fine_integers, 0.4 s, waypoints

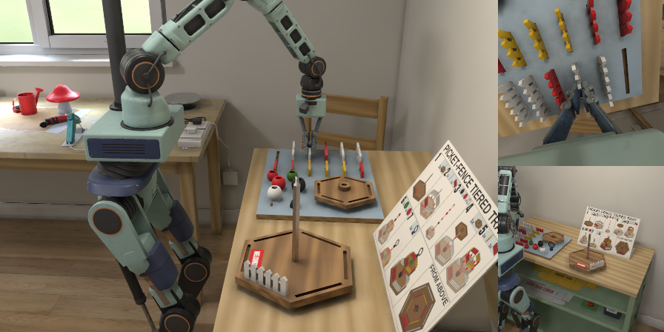R 498 251 51, 0 1 -100, -100 3 0, 7. Base. Camera 446 -1336 701, -9 91 -41, 100 9 -2
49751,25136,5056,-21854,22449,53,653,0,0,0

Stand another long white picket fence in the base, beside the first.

49751,25144,6154,-21853,22449,54,96,-20,8,-5
